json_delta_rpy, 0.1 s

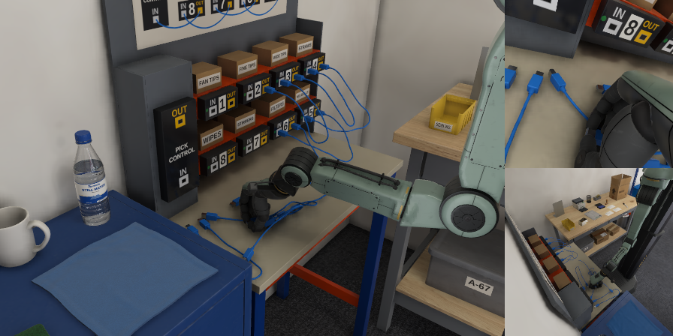R 539 138 -2, 8 19 -98, 93 -37 0, 1, tips 22 41 129, 24 69 131, 8 52 89, -14 48 80. Base. Camera -176 830 714, 63 -61 -48, -69 -72 2

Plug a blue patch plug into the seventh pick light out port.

{"arm": {"position": {"x": 1.2, "y": 6.2, "z": 0.9}, "grip": 0.00, "thumb": {"thumb_x": 0.5, "thumb_y": 0.8, "thumb_z": -1.4}, "ring": {"ring_x": 0.0, "ring_y": 0.0, "ring_z": -1.1}}}
